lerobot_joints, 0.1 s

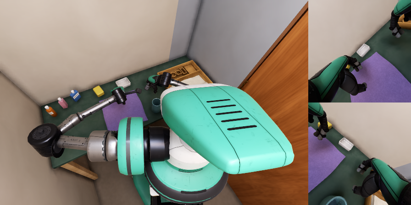R joints 63 14 -70 99 32 -80 48, 478 99 117, 1 -2 -100, 90 45 0, 44, tips 15 17 124, 24 76 125, 6 76 125, -10 40 66, -21 39 60. L joints 37 86 -49 138 39 -69 77, 405 285 116, 1 -1 -100, -96 -26 -1, 44, tips 15 -17 124, 24 -76 125, 6 -76 125, -10 -41 66, -21 -39 60. Torso joints 284. Base. Camera -134 162 940, 52 -7 -85, -6 -100 4
{"right_j1.pos": 62.9, "right_j2.pos": 13.6, "right_j3.pos": -69.8, "right_j4.pos": 99.0, "right_j5.pos": 31.9, "right_j6.pos": -80.5, "right_j7.pos": 47.6, "right_grip.pos": 46, "right_thumb_x.pos": 14.7, "right_thumb_y.pos": 17.4, "right_thumb_z.pos": 124.2, "right_index_x.pos": 23.7, "right_index_y.pos": 76.0, "right_index_z.pos": 125.4, "right_middle_x.pos": 6.4, "right_middle_y.pos": 76.2, "right_middle_z.pos": 125.5, "right_ring_x.pos": -10.2, "right_ring_y.pos": 40.0, "right_ring_z.pos": 66.0, "right_little_x.pos": -21.2, "right_little_y.pos": 38.8, "right_little_z.pos": 59.7, "left_j1.pos": 37.4, "left_j2.pos": 85.7, "left_j3.pos": -48.6, "left_j4.pos": 137.9, "left_j5.pos": 39.2, "left_j6.pos": -69.2, "left_j7.pos": 76.5, "left_grip.pos": 46, "left_thumb_x.pos": 15.0, "left_thumb_y.pos": -17.2, "left_thumb_z.pos": 124.0, "left_index_x.pos": 23.8, "left_index_y.pos": -76.5, "left_index_z.pos": 125.2, "left_middle_x.pos": 6.5, "left_middle_y.pos": -76.1, "left_middle_z.pos": 125.2, "left_ring_x.pos": -9.9, "left_ring_y.pos": -40.6, "left_ring_z.pos": 66.0, "left_little_x.pos": -21.5, "left_little_y.pos": -39.2, "left_little_z.pos": 59.7, "t1.pos": 283.7, "forward.pos": 0.0, "left.pos": 0.0, "turn_left.pos": 0.0}

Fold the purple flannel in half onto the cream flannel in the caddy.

{"right_j1.pos": 63.3, "right_j2.pos": 5.1, "right_j3.pos": -73.5, "right_j4.pos": 94.7, "right_j5.pos": 28.4, "right_j6.pos": -82.1, "right_j7.pos": 53.2, "right_grip.pos": 46, "right_thumb_x.pos": 14.8, "right_thumb_y.pos": 17.2, "right_thumb_z.pos": 124.2, "right_index_x.pos": 23.7, "right_index_y.pos": 75.8, "right_index_z.pos": 125.4, "right_middle_x.pos": 6.4, "right_middle_y.pos": 76.2, "right_middle_z.pos": 125.4, "right_ring_x.pos": -10.3, "right_ring_y.pos": 40.0, "right_ring_z.pos": 65.8, "right_little_x.pos": -20.9, "right_little_y.pos": 38.8, "right_little_z.pos": 59.8, "left_j1.pos": 34.8, "left_j2.pos": 102.2, "left_j3.pos": -51.7, "left_j4.pos": 138.3, "left_j5.pos": 42.2, "left_j6.pos": -52.4, "left_j7.pos": 76.7, "left_grip.pos": 46, "left_thumb_x.pos": 15.1, "left_thumb_y.pos": -17.1, "left_thumb_z.pos": 124.0, "left_index_x.pos": 23.7, "left_index_y.pos": -76.5, "left_index_z.pos": 125.2, "left_middle_x.pos": 6.5, "left_middle_y.pos": -76.4, "left_middle_z.pos": 125.1, "left_ring_x.pos": -9.9, "left_ring_y.pos": -40.6, "left_ring_z.pos": 65.5, "left_little_x.pos": -21.3, "left_little_y.pos": -38.9, "left_little_z.pos": 59.3, "t1.pos": 284.4, "forward.pos": 0.0, "left.pos": -0.1, "turn_left.pos": 0.0}
